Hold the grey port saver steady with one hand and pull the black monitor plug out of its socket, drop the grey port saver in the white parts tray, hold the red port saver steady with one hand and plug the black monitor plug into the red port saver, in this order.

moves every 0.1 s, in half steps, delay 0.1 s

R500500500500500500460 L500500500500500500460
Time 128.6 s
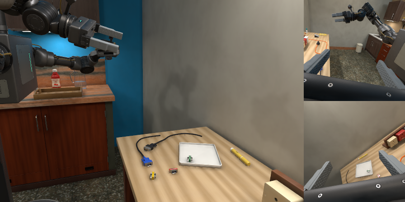C515 R475497405595529512502533406110e383475340 L435508520495508400400503506110e383530613

R500508500498498500460 L502500498500498504460
R502520502496494500460 L508502493499494512460
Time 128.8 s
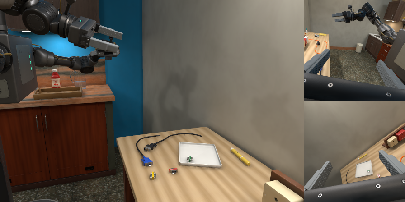C515 R475497405595529512502533406109e383475340 L435508520495508400400503506110e383530613

R506540504492490503460 L513506489500490524460
R510560505488484503474 L521508483498484536460
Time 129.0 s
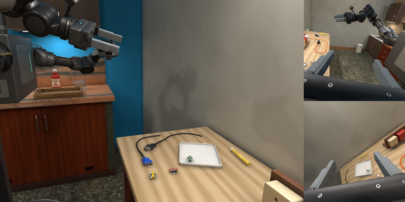C515 R475500405594529514504531405081e384477339 L436509519496507400400498503084e384531613

R510576505484480503500 L527510478499480544473
R510582507482478503500 L531512476497478548500
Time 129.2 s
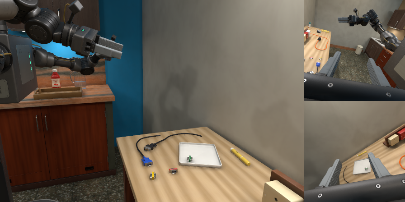C515 R476506406593532518509527404062e386484337 L438510518501507400401486498056e384533612

R511586509482476505500 L531514476497478550500
R511586511482476505500 L531516478495478552500
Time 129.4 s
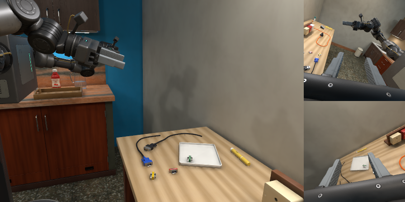C515 R477514406591534523516522404062e388498335 L441511515507507400405470491050e385535610

R511588515482476505500 L531518482495478552500
R509586513482478505500 L533518482493480553500
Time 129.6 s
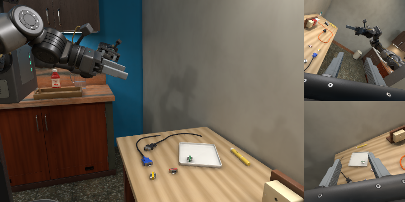C515 R478522407589537528524517404062e391514335 L444512513513508401413453485050e385538608

R509586515482478505500 L533520484493480553500
R507586518484478505500 L535522484491482553500
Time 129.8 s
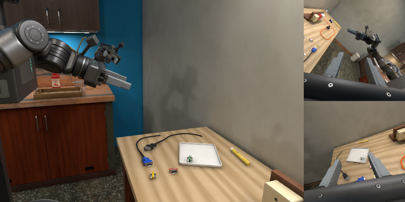C515 R479531409585540532530512405062e393526337 L447514511518509402423439481050e386539606

R507586520484478505500 L537524484489482553500
R507586522484478507500 L539528485489484553500
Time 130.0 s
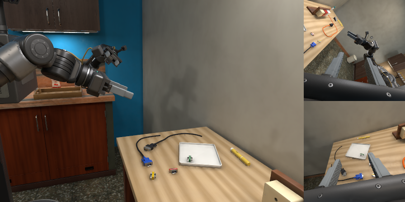C515 R480539410582544537537507407062e393535339 L450516509522510403437426478050e388541604

R506584524484478507500 L537530488489486553500
R504584528484478507500 L537530490489488553500
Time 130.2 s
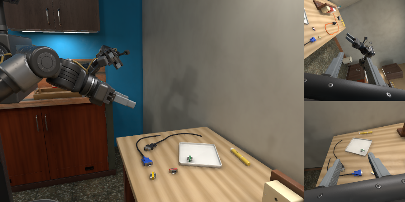C515 R481547412578548540544503410062e393541341 L454519508525511404452415478050e389543602

R504584532485480509500 L539532489487488553500
R504580534487480509500 L542534491487490553500
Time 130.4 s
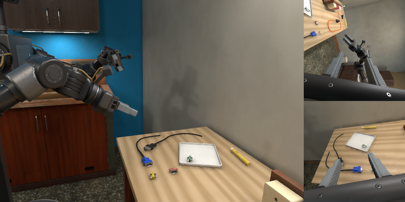C515 R481555415574552543550500413062e393545343 L458522507527512404469407479050e390543599

R502578538487480509500 L544538493487492553500
R501578542489480509500 L544540495487494555500
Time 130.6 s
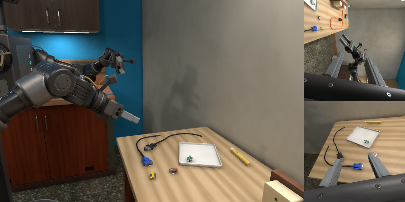C515 R482563418570556545556498417062e395547345 L462525506527513405486402483050e392544596

R501576546489482509500 L544540495487494555500
R499574548491482511500 L544544497487496555500
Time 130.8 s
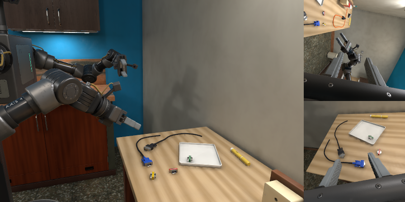C515 R482570422565560547561496421062e397550348 L466529505527514405505401487050e394544593

R497570552493484510500 L546546499489498555500
R496566556493484510500 L546548499489502555500
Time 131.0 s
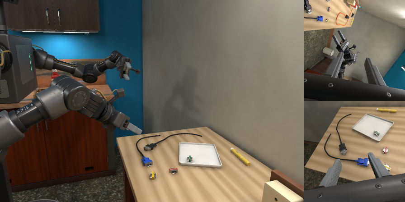C515 R482577427560563549566496425062e399554351 L470534505525515404523403491050e396543590

R496564560495484510500 L548548499489504555500
R498562562495484510500 L548552497489504555500
